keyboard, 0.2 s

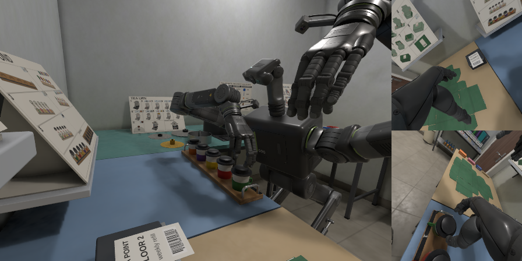R 154 208 551, 0 100 -2, 26 -2 -97, 63, tips 15 8 124, 24 85 125, 6 86 125, -10 41 61, -22 40 56. L 202 24 313, -1 100 0, 82 0 57, 96, tips 15 12 123, 21 -106 124, 4 -106 125, -13 -107 122, -28 -104 102. Base. Camera 327, 1 21 98, 100 -3 0

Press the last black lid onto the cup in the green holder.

R> a7 r35 s1 ring 0 1 0 little 0 0 1
